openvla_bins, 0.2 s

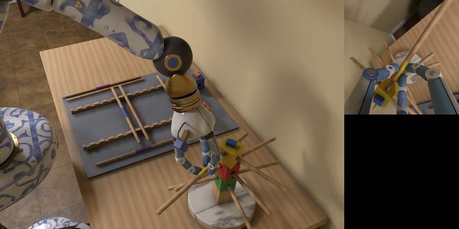R 72 111 724, 28 86 42, -67 -14 73, 15, tips 0 -15 148, 14 9 147, -13 9 147. Base. Camera 807, 0 -73 -68

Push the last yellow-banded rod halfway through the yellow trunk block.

129 128 128 128 128 128 22 128 128 128 128 128 128 128 128 128 128 128 128
